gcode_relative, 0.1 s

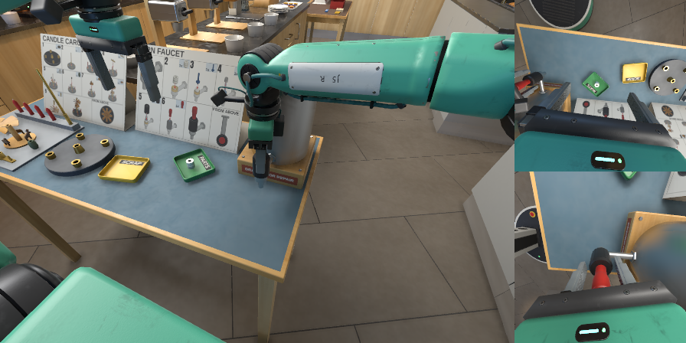R 524 199 145, 0 1 -100, 94 33 0, 53. L 443 448 306, 0 0 -100, 0 100 0, 110. Camera 130 37 508, 67 29 -69, 40 -92 0

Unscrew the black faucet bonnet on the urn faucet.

T1 G91 G1 X0.0 Y0.0 Z0.0 A-0.1 B0.0 C-11.1 S53.3
